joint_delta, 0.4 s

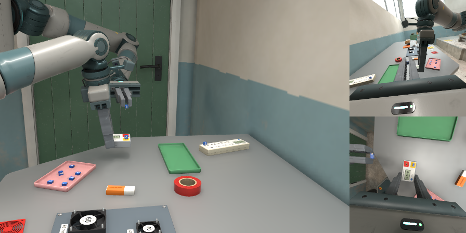R joints 67 10 -73 97 -110 91 41, 555 97 58, 1 23 -97, 64 -75 -17, 44. L joints 51 73 -88 132 -64 -22 -55, 540 192 144, 70 -70 -11, -71 -71 0, 9. Torso joints 727. Camera 1075 -509 332, -45 86 -25, 88 47 4

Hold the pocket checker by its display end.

R487528579403638470341490 L560388467437635477387492
